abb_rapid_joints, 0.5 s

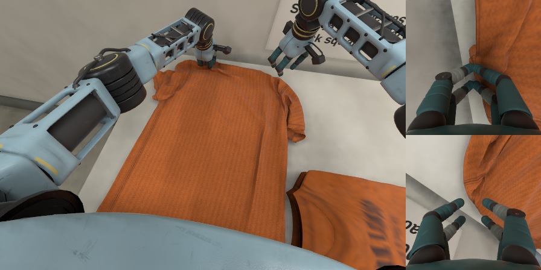R joints 85 20 -79 59 72 -84 -92, 650 -143 901, 25 -1 -97, -63 76 -17, 30, tips 19 -23 131, 19 23 131, -19 23 131, -19 -23 131. L joints 75 4 -72 30 58 -57 20, 731 114 817, 48 -7 -88, -87 12 -48, 0, tips 18 5 130, 19 -5 131, -19 -5 132, -19 5 131. Torso joints 626. Base. Head 12 60. Camera 119 13 1308, 48 10 -87, 20 -98 0
T_ROB_R: MoveAbsJ [84.5,20.1,-78.8,58.8,71.5,-84.1,-92.5], vmax, fine, tool0;
T_ROB_R: g_MoveTo 29.9;
T_ROB_R: Set_thumb [18.6,-23.2,131.4];
T_ROB_R: Set_index [18.6,22.9,131.1];
T_ROB_R: Set_middle [-18.6,22.9,131.0];
T_ROB_R: Set_ring [-18.6,-23.0,131.3];
T_ROB_L: MoveAbsJ [74.6,4.3,-72.0,30.2,58.4,-57.2,19.6], vmax, fine, tool0;
T_ROB_L: g_MoveTo 0.0;
T_ROB_L: Set_thumb [18.5,4.8,130.1];
T_ROB_L: Set_index [18.6,-4.7,131.3];
T_ROB_L: Set_middle [-18.6,-4.7,131.7];
T_ROB_L: Set_ring [-18.6,4.8,131.3];
Set_torso [625.6];
Set_base [0.0,0.0,0.0];
Set_head [11.6,60.2];

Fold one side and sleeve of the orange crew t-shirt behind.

T_ROB_R: MoveAbsJ [82.5,28.2,-76.2,69.2,74.8,-92.8,-72.1], vmax, fine, tool0;
T_ROB_R: g_MoveTo 29.7;
T_ROB_R: Set_index [18.6,23.0,131.5];
T_ROB_R: Set_middle [-18.6,22.7,131.0];
T_ROB_R: Set_ring [-18.6,-23.5,131.3];
T_ROB_L: MoveAbsJ [74.6,4.1,-71.9,29.7,58.5,-57.0,19.3], vmax, fine, tool0;
T_ROB_L: Set_thumb [18.1,-13.9,118.9];
T_ROB_L: Set_index [18.6,26.3,109.4];
T_ROB_L: Set_middle [-18.6,27.3,109.6];
T_ROB_L: Set_ring [-18.6,-26.1,109.7];
Set_base [-0.1,0.0,0.0];
Set_head [11.5,60.2];
